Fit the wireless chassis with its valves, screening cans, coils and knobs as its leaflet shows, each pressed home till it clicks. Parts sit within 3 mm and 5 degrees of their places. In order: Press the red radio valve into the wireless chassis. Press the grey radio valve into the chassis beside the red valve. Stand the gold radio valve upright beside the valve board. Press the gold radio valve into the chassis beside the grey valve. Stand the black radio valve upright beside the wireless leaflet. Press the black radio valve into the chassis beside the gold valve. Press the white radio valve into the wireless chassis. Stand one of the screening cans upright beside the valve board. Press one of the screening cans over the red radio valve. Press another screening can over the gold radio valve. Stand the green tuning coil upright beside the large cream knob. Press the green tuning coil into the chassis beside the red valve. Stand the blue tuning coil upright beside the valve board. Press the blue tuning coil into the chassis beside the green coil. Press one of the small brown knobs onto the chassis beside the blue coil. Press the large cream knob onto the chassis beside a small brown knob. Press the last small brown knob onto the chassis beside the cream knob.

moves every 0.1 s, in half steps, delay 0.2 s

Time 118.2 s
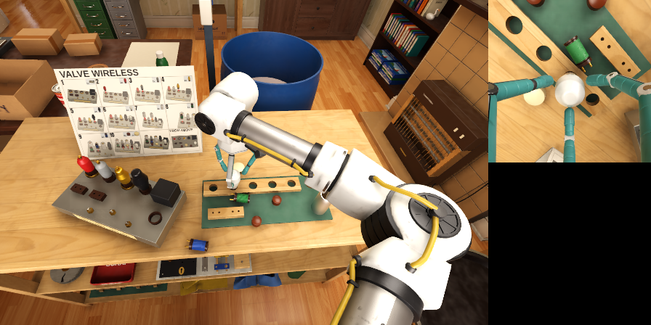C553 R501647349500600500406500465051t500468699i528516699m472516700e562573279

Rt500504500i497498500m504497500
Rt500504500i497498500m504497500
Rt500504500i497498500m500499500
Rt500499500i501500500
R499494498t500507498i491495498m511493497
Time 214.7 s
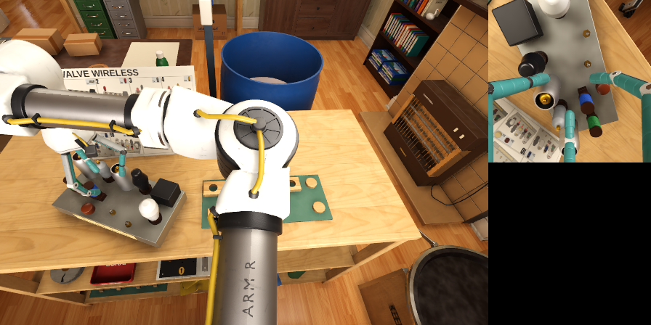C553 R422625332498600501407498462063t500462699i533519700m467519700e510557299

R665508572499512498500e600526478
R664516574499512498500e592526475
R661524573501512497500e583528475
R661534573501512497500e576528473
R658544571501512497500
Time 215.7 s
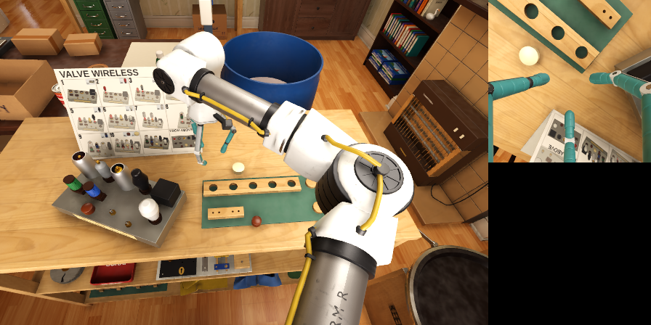C553 R485634361499600500403499478063t500462699i533519700m467519700e545567290

R566600526
R539584514
R518554505502502499500
hold
hold
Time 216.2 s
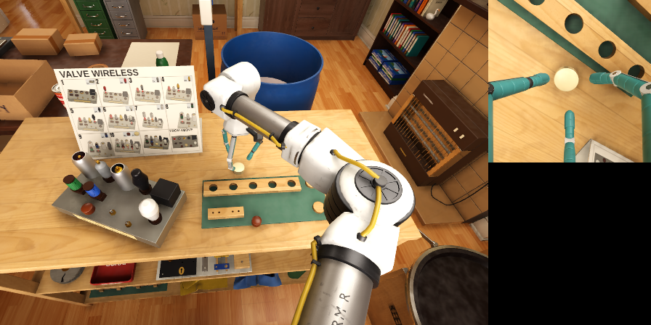C553 R504653370500600500402500482063t500462699i533519700m467519700e549573289

hold
hold
R498508495t500503500i497499500m503498500
R498520495t500505500i495497500m505497500
R498532495
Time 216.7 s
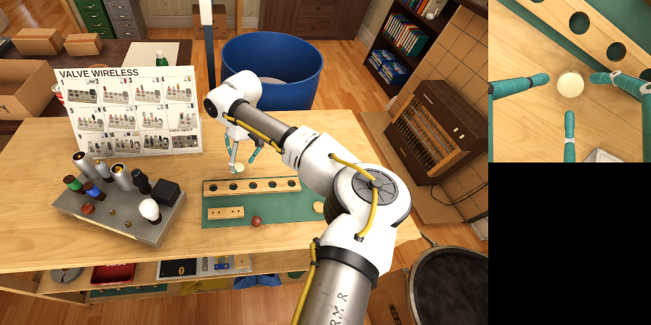C553 R505657370500600500402500482063t500462699i533519700m467519700e549575289

R498534496t500505500i496497500m505497500
R498530496t500505500i495497500m505497500
R498524496t500505500i495497500m505497500
Rt500505500i495497500m505497500
Rt500505500i495497500m505497500
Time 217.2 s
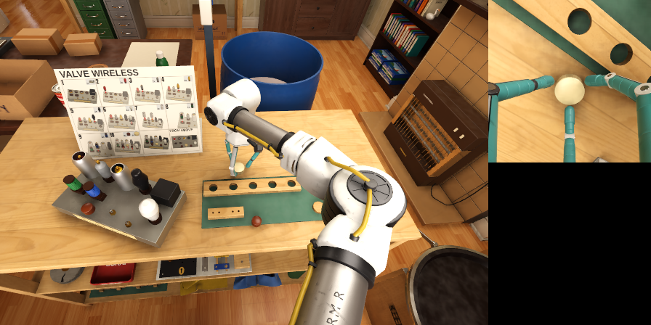C553 R505663370500600500402500482046t500470699i526515700m475514700e549576289

Rt500505500i495497500m505497500
Rt500504499i494497498m506497498
Rt500511497i485492495m515491495
R498494496t500518494i476486491m524486490
R498476495t500519494i475486491m525486490
R495450493
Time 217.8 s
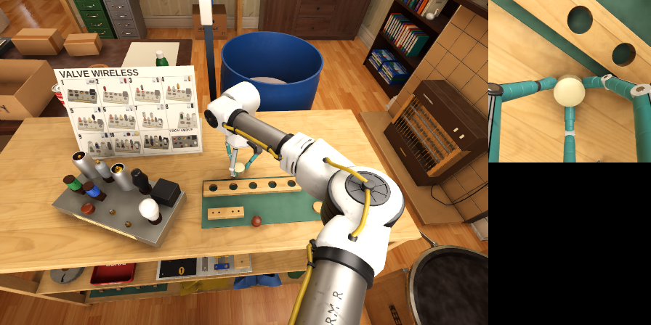C553 R504665370500600500402500482038t500474699i522513699m478512700e548577289

R484418488i475485491m524485491e500476500
R467392480500502500500e497462499
R443378464500504500500
R419374450
R397384438499506498500
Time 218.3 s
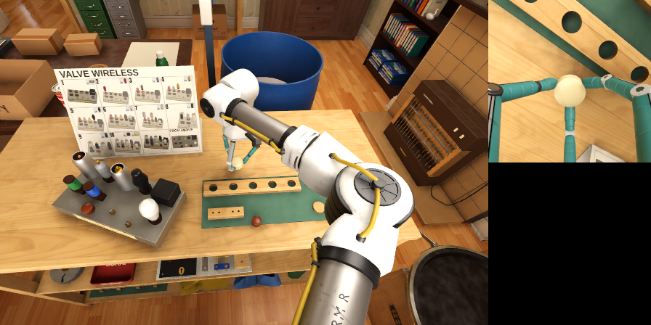C553 R502653368500600500402500483037t500475699i522513699m479513699e549574288

R383396431499506498500
R371412425499508498500e461464515
R364424420500508500500e455464517
R361438417498508501500e444466522
R356448415498508501500e436468524
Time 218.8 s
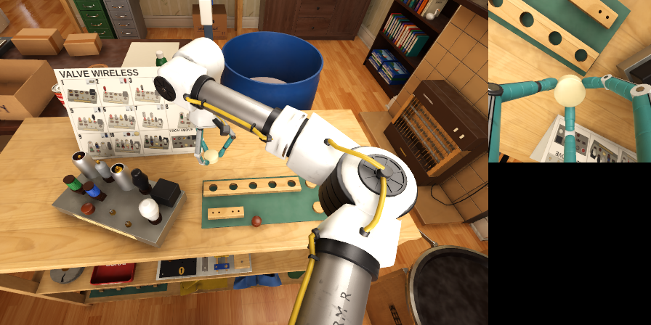C553 R481633357501600501401501487037t500475699i522513699m479513699e546567290

R353460414498508501500e430470524
R352470412498508501500
R352482412498508501500
R352492412500508500500
R352506412500508500500e407486521
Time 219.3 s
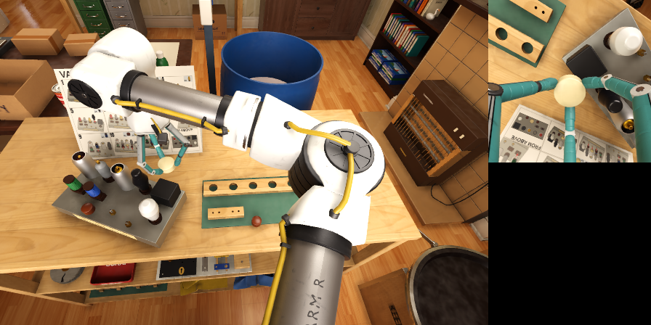C553 R453624341501600500400501492037t500475699i522513699m479513699e533560294

R355520413500508500500e401490519
R364542420499508503500e405502518
R382562430e411518517
R412582449499506503500e434528514
R445592465e458540514
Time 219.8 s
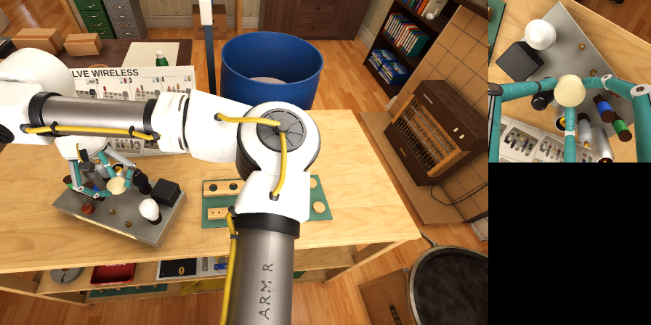C553 R425628325501600500400501498037t500475699i522513699m479513699e514557299

R474590481e480542509
R489576490
R496550495
R498528496
hold
